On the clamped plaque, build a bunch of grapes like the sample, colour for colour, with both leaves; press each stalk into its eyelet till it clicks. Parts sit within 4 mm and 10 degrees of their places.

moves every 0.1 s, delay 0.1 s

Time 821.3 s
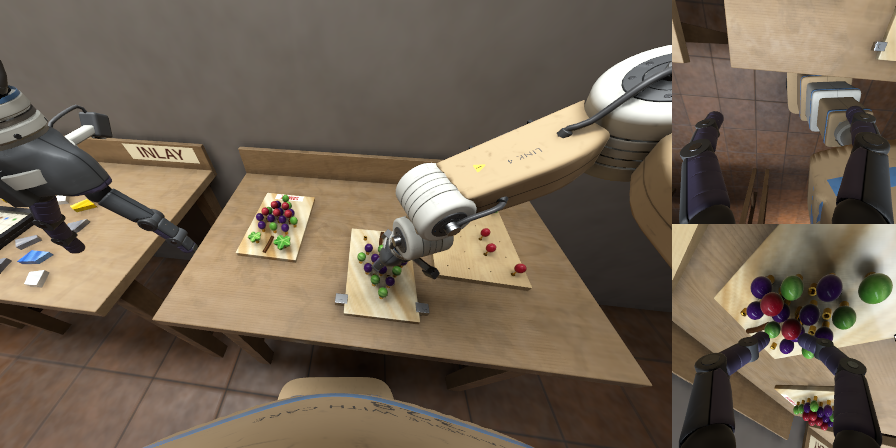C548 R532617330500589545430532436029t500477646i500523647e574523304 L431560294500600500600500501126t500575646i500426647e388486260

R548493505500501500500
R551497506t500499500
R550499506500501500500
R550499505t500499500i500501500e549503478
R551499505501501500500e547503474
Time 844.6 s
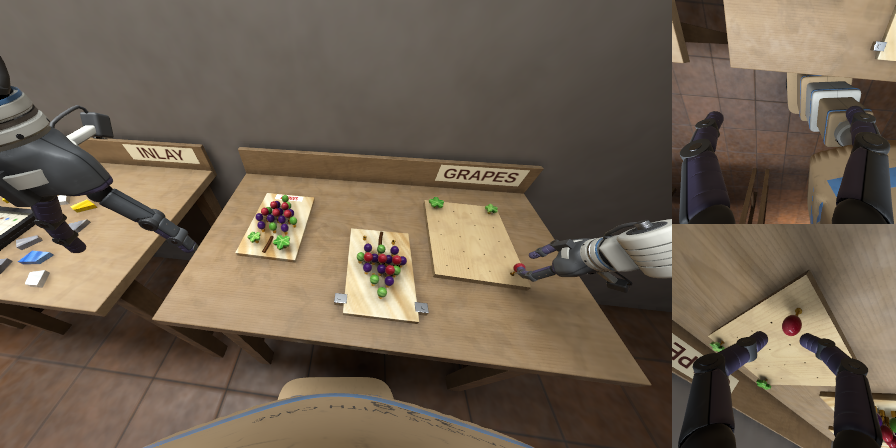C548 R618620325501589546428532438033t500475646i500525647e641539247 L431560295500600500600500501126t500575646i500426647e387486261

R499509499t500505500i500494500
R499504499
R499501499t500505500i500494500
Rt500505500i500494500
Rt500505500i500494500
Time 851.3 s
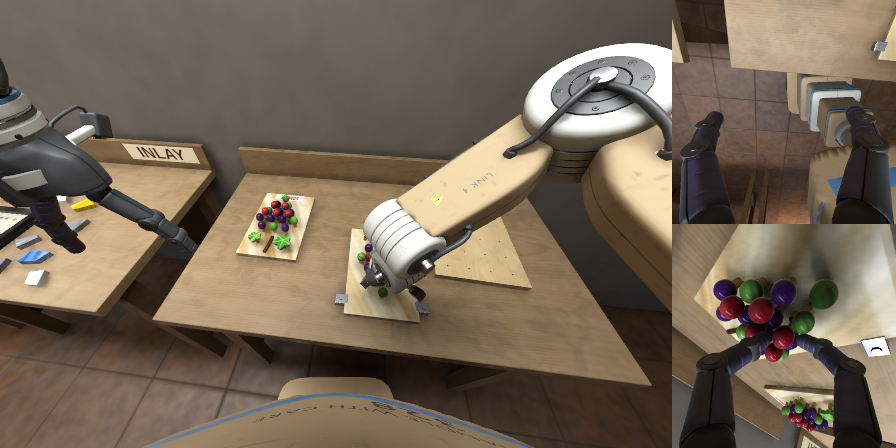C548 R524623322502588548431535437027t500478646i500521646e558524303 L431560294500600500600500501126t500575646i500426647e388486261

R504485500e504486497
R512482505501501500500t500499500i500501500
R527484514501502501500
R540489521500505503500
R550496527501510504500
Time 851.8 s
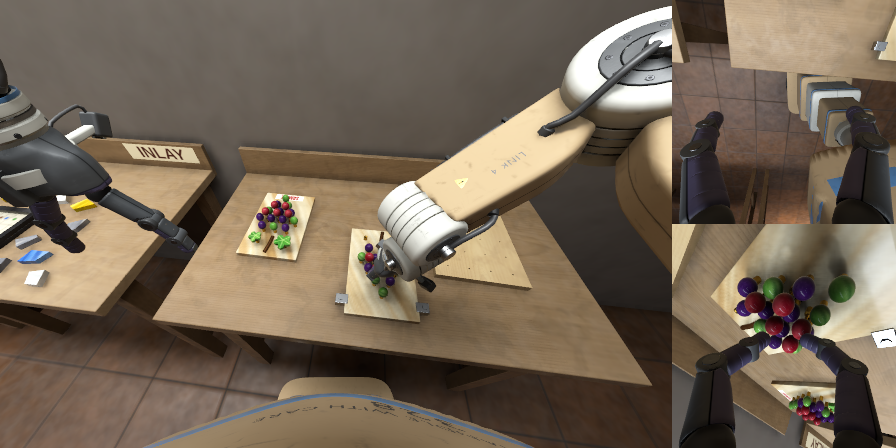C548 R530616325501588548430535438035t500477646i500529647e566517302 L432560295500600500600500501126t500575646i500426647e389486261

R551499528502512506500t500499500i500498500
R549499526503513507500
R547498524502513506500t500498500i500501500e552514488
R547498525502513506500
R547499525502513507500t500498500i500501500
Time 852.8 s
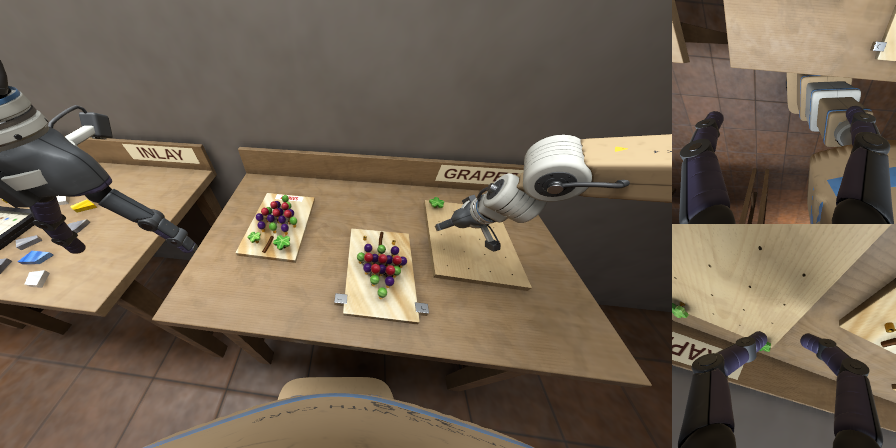C548 R581615354505586552404518480035t500474646i500526647e615528289 L431560294500600500600500501126t500575646i500426647e387486260

R547498526503513507500t500498500i500501500
R546498526502513506500t500499500i500501500
R547498525502513506500e499506502
R547498526503514506500e495506505
R544498524502511505500
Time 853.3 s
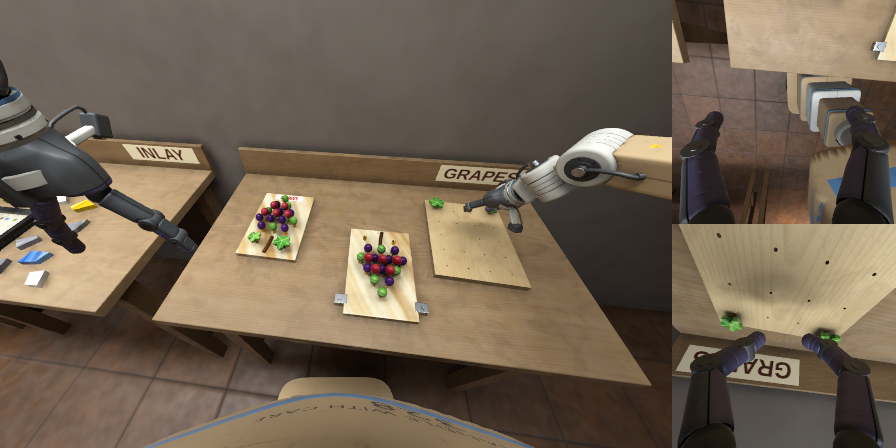C548 R607616369507585553400506504038t500472646i500527647e620533285 L431560294500600500600500501126t500575646i500426647e387486260

R541499522501507503500
R534502519
R523508513501501500500
R511509505
R504504501
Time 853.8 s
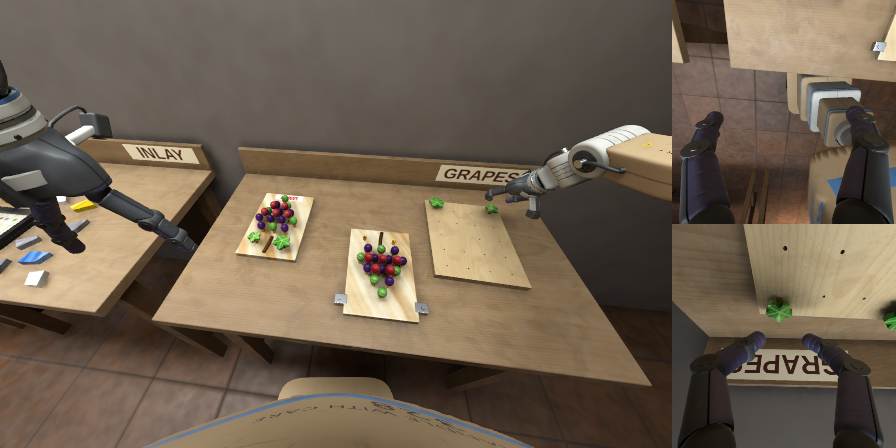C548 R627618380508584553401500515038t500472646i500527647e614539290 L431560294500600500600500501126t500575646i500426647e387486260

hold
hold
hold
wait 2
R497497498
hold
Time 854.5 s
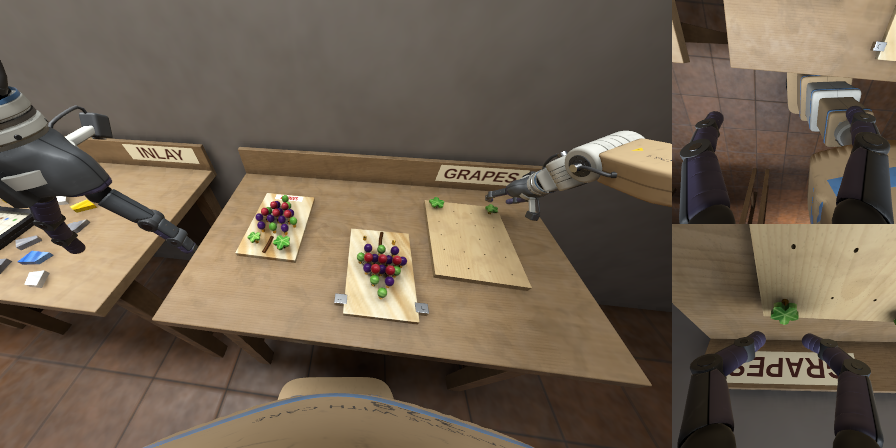C548 R628619381508584554401500515038t500472646i500527647e613540291 L431560294500600500600500501126t500575646i500426647e387486260

hold
hold
R499512498
R500524498
R500521499501501500500
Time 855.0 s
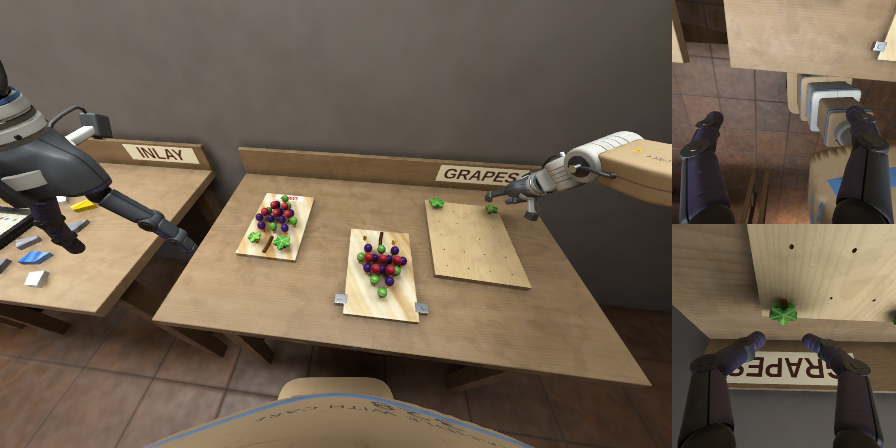C548 R628619381508584554401500516038t500472646i500527647e612542291 L431560294500600500600500501126t500575646i500426647e387486260

R500513498t500505500i500495500
R499506498
R499501498t500505500i500495500
Rt500505500i500495500
R499499498t500505500i500495500
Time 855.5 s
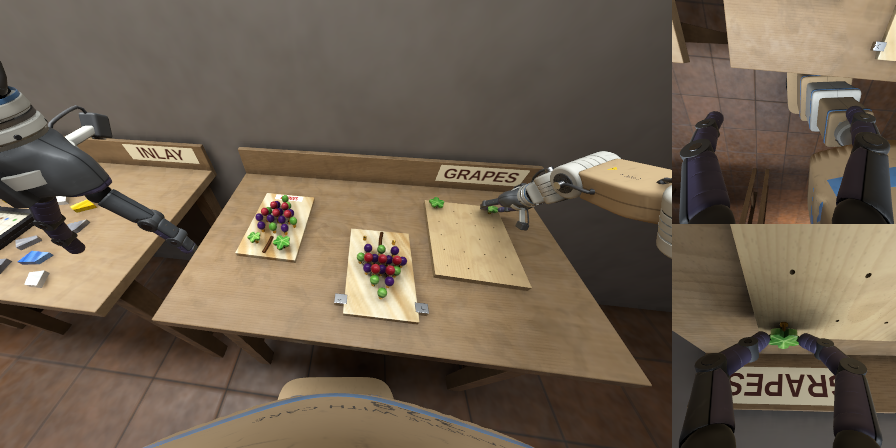C548 R628629381509584554401500516029t500477646i500523647e610547292 L431560294500600500600500501126t500575646i500426647e387486260

Rt500503499i500495499
Rt500509497i500486495
R499497498t500515494i500477490
R499494498t500517493i500475489
R499487498t500518493i500475489
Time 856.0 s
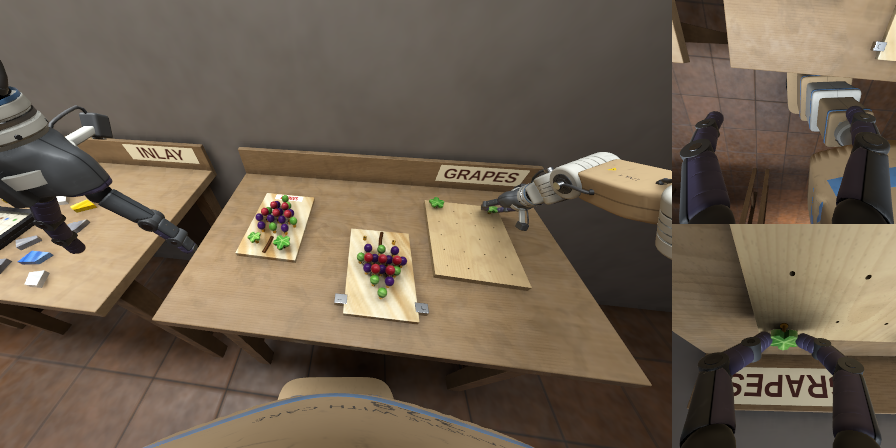C548 R628629381509584554401500516024t500480646i500520646e610547292 L431560294500600500600500501126t500575646i500426647e387486260

R499481498t500512496i500482494
R498469498t500508498i500489497
R495461496
R481464491t500509497i500487496
R467474487499499500500t500511496i500484494e507478493
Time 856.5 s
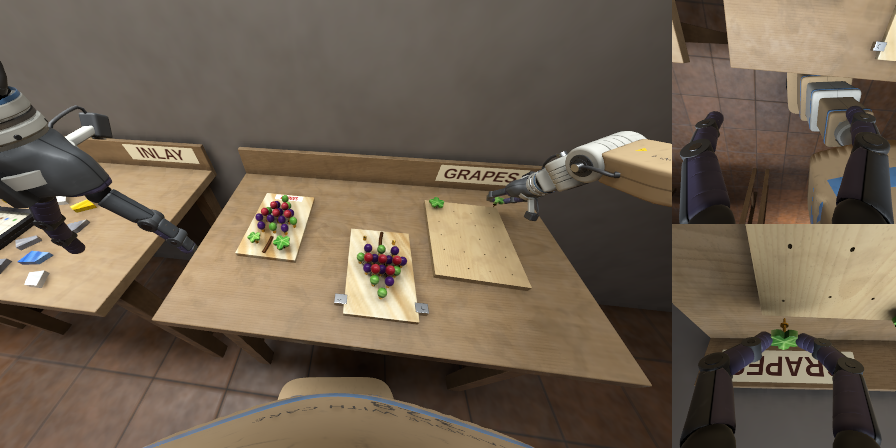C548 R627617381509584554401500516024t500480646i500520647e614539290 L431560294500600500600500501126t500575646i500426647e387486260

R457485483t500513495i500481493e503482496
R451494481500499500500t500514495i500479492
R449498481t500516494i500476490
R449498481t500517493i500474489
R451499481499499500500
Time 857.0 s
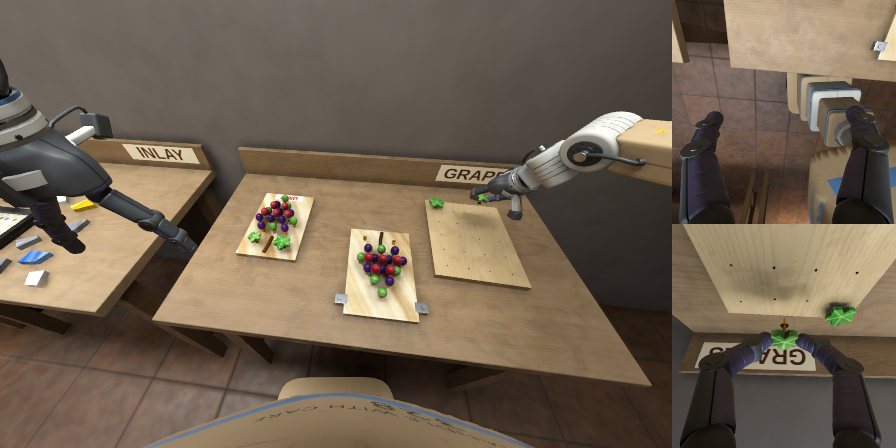C548 R605610372508583554401500515023t500480646i500520646e618531286 L431560294500600500600500501126t500575646i500426647e387486260

R449499481t500512496i500482493e484495512
R451499481500499501500t500513495i500479492e482496514
R451498481500499501500t500508497i500487495e480497514
R450498481i500488496e474497517
R451499482499499500500e469496518
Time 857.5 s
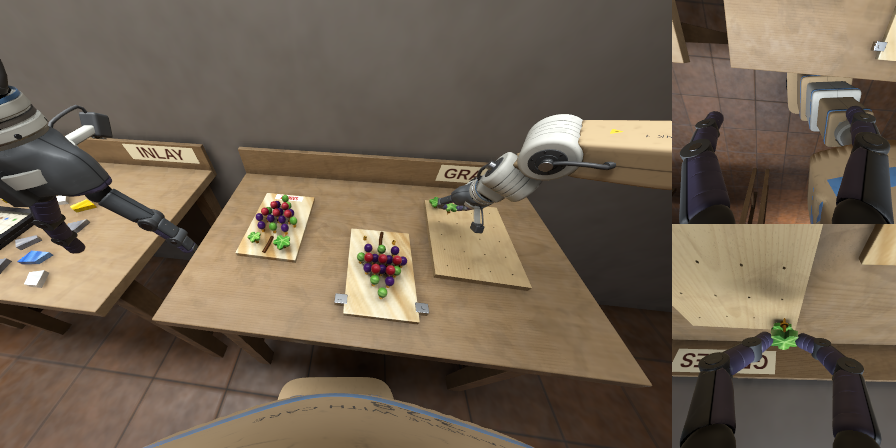C548 R578610363507584555401500514023t500480646i500520647e611528292 L431560294500600500600500501126t500575646i500426647e388486260

R451499481
R450499481500499500500
R451500481500499500500
R454504482
R467515487
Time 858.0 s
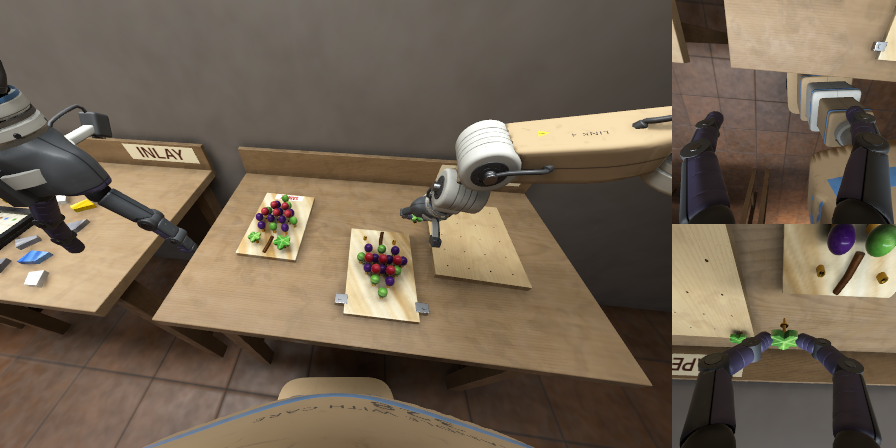C548 R552610353506584554401500512024t500480646i500520647e593527301 L431560294500600500600500501126t500575646i500426647e388486260

R481526492e478516507
R493526496
R499518498i500487495
R501509498i500488496
hold
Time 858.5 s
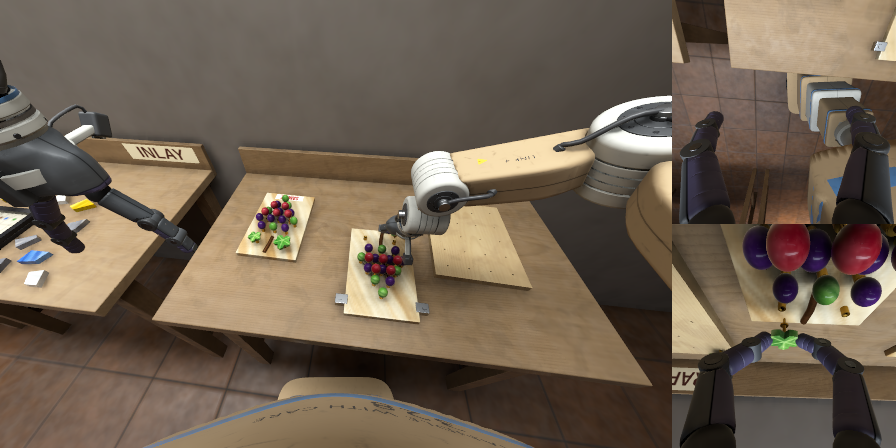C548 R542620349507584554401500512024t500480646i500520647e582534304 L431560294500600500600500501126t500575646i500426647e388486260

hold
hold
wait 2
R503499499
hold
hold
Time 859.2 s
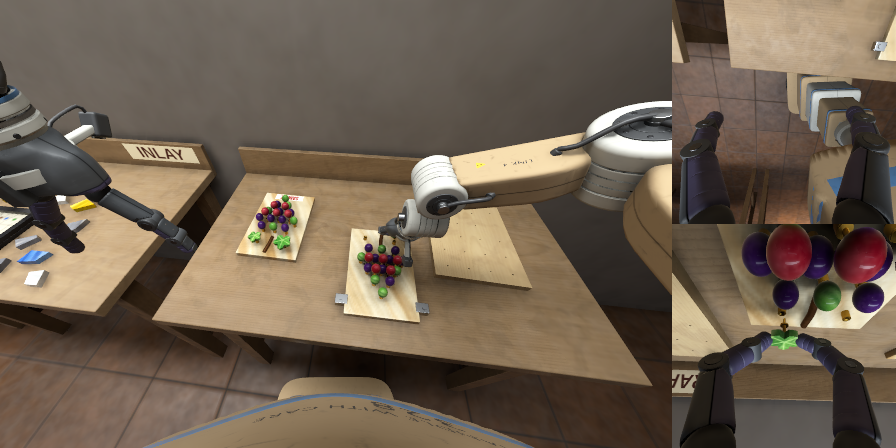C548 R542622349506584554401500512024t500480646i500520646e583534304 L431560294500600500600500501126t500575646i500426647e388486260

hold
R501501500t500512496i500482494
R501504500501502500500t500513495i500480492
R501507499
R501508499
